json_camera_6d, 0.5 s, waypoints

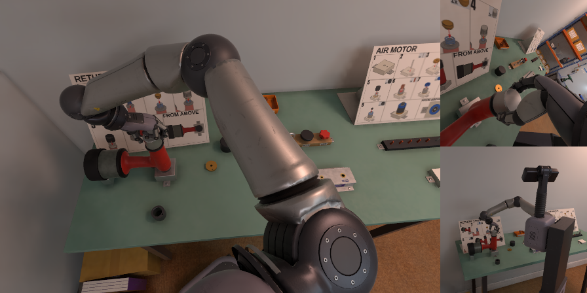R -194 -26 608, 1 56 83, 95 -26 17, 46, tips 12 10 105, 20 67 105, 5 68 106, -8 34 51. Base. Head -37 57. Camera 715, 0 -55 -84
{"arm": {"position": [-0.194, -0.026, 0.608], "rotation": [-0.306, -0.790, 0.532, 0.952, -0.257, 0.166], "gripper": 0.046, "thumb": [0.012, 0.010, 0.105], "index": [0.020, 0.067, 0.105], "middle": [0.005, 0.068, 0.106], "ring": [-0.008, 0.034, 0.051]}, "base": [0.000, 0.000, 0.000], "head": [-0.648, 0.990]}

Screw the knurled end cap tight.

{"arm": {"position": [-0.194, -0.026, 0.608], "rotation": [-0.312, -0.788, 0.531, 0.950, -0.262, 0.169], "gripper": 0.053, "thumb": [0.012, 0.006, 0.105], "index": [0.020, 0.073, 0.105], "middle": [0.006, 0.072, 0.106], "ring": [-0.008, 0.034, 0.055]}, "base": [0.000, 0.000, 0.000], "head": [-0.646, 0.989]}
